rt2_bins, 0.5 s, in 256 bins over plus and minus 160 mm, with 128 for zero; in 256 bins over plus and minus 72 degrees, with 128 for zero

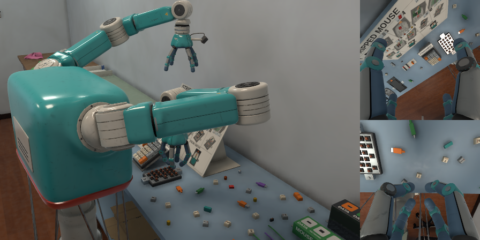R 293 -149 166, 0 -1 -100, -75 -66 0, 28, tips 0 -21 123, 20 0 123, 0 20 123, -20 0 123. L 513 127 406, 0 0 -100, 0 -100 0, 126, tips 0 73 123, 73 0 123, 0 -73 123, -73 0 123. Base. Camera -262 -960 702, 54 76 -37, 82 -57 1

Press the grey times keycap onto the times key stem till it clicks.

0 98 156 81 128 128 176 197 128 128 128 128 128 128 128 128 128 128 128 128 128 128 128 128 128 128 0 128 128 128 128 128 128 128 128 128 128 128 128 128 128 128
